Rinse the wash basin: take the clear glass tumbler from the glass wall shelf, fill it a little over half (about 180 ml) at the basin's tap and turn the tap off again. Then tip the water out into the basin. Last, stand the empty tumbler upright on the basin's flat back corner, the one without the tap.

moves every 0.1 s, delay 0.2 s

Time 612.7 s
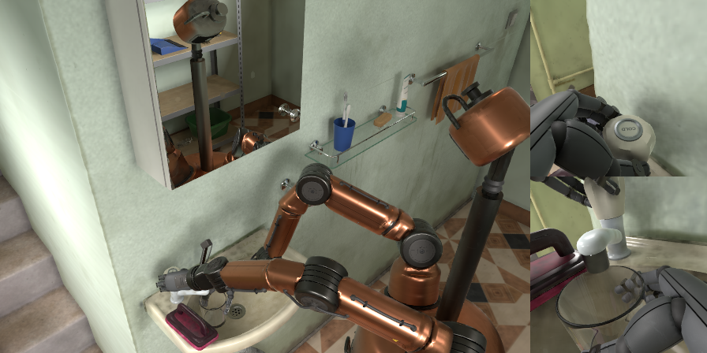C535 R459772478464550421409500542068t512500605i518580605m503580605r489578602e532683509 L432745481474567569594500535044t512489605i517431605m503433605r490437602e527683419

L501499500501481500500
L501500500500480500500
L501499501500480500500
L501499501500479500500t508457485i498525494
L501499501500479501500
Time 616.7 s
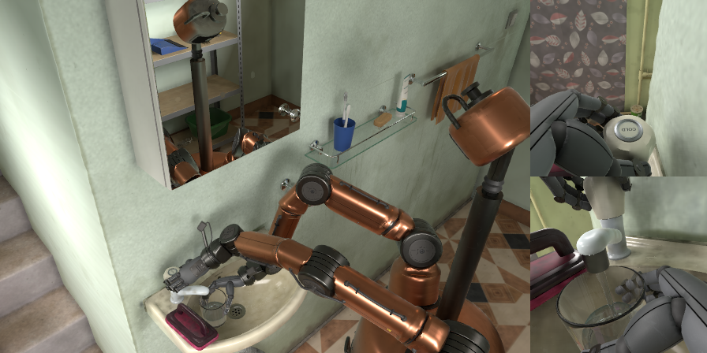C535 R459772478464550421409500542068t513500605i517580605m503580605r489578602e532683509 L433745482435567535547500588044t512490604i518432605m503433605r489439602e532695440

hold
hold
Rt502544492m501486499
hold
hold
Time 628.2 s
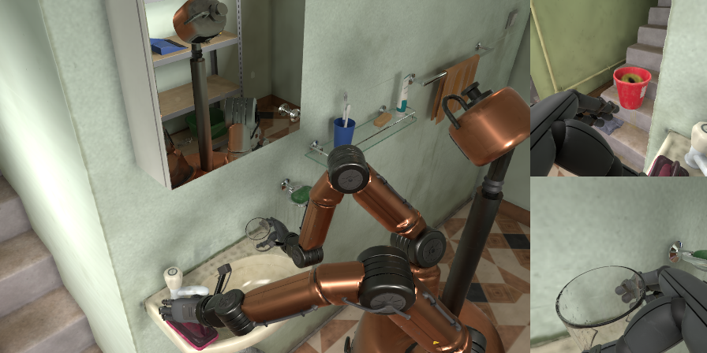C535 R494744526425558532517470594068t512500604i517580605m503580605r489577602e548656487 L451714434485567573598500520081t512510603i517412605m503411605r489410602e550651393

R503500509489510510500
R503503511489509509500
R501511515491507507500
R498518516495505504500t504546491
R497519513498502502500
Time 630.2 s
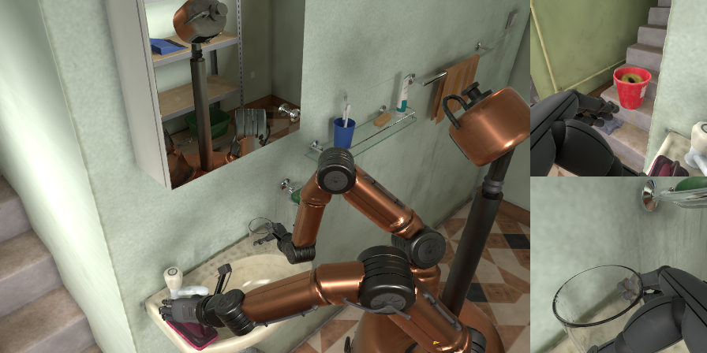C535 R495755537421550535540500592081t514493604i518587605m503586606r490583602e543662495 L451714434485567573598500520081t512510603i517412605m503411605r489410602e550651393

R521486489500501500500i500502499
R518483482500504500500
R512479475499506499500
R502477468499509498500
R494477463499512498500
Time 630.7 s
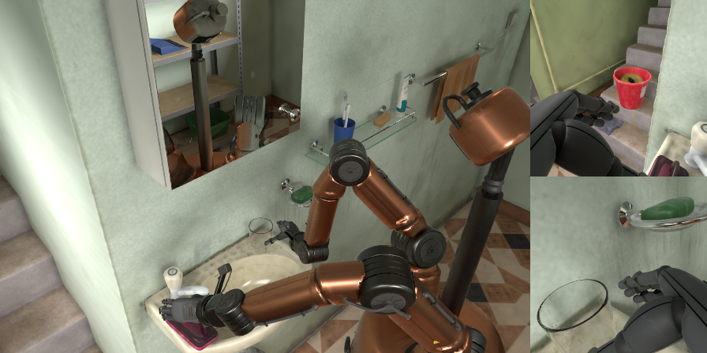C535 R505747530422550537543500590081t513489603i518589604m503590606r490590602e550655493 L451714434485567573598500520081t512510603i517412605m503411605r489410602e550651393

R491478462500512498500
R492479464499511498500
R494484472499509499500
R496490481499506499500
R498495491500503500500
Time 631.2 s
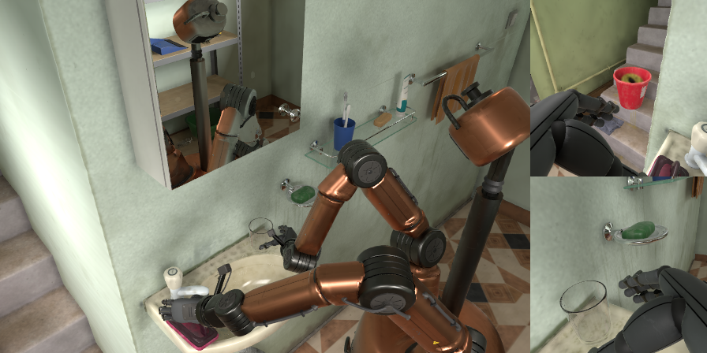C535 R502735511433554551561500580081t513489603i518589604m503590606r490590602e556650484 L451714434485567573598500520081t512510603i517412605m503411605r489410602e550651393

hold
hold
R500499500500500500500
hold
hold
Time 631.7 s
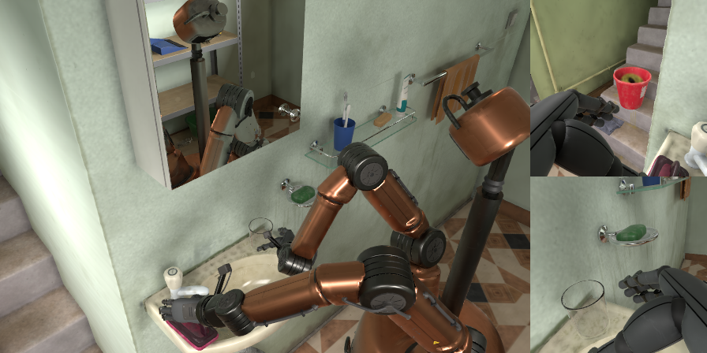C535 R502733507435554554564500577081t513489603i518589604m503590606r490590602e556650482 L451714434485567573598500520081t512510603i517412605m503411605r489410602e550651393

hold
hold
hold
hold
hold
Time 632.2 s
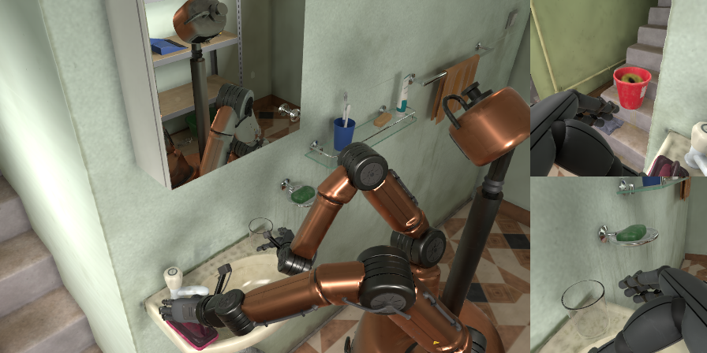C535 R501733507435554554564500577081t513489603i518589604m503590606r490590602e556650482 L451714434485567573598500520081t512510603i517412605m503411605r489410602e550651393

hold
hold
hold
hold
hold
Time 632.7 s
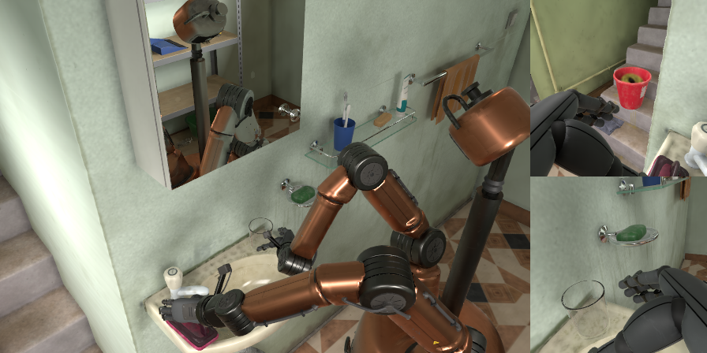C535 R501733507435554554564500577081t513489603i518589604m503590606r490590602e556650482 L451714434485567573598500520081t512510603i517412605m503411605r489410602e550651393

hold
hold
hold
hold
hold
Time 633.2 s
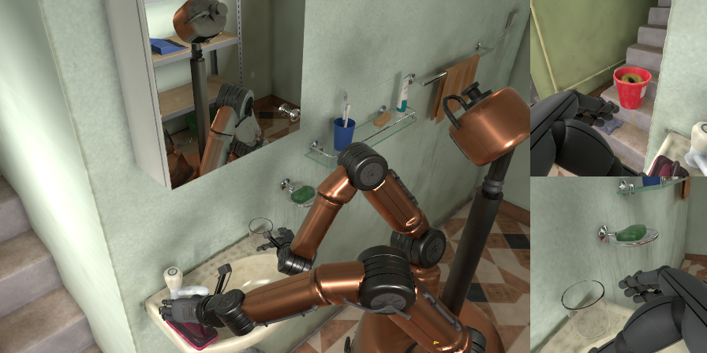C535 R501733507435554554564500577081t513489603i518589604m503590606r490590602e556650482 L451714434485567573598500520081t512510603i517412605m503411605r489410602e550651393

done
